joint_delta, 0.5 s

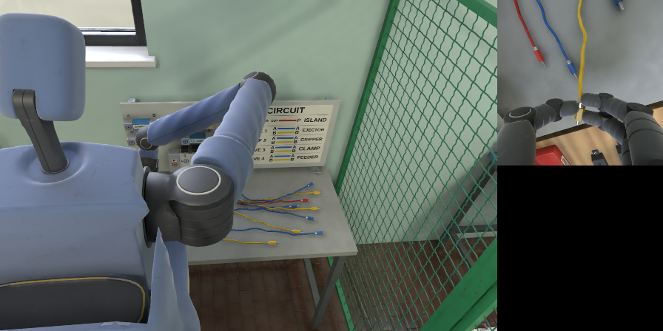R joints 86 23 -120 108 -55 -19 19, 647 -17 96, 11 9 -99, -88 46 -5, 3, tips 0 -13 159, 15 10 160, -15 14 161. Torso joints 914. Base. Camera -428 -253 1289, 73 -11 -68, -11 -99 5

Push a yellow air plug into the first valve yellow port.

R498521512477449467678497t500519487i500487491m500482490 B500500500
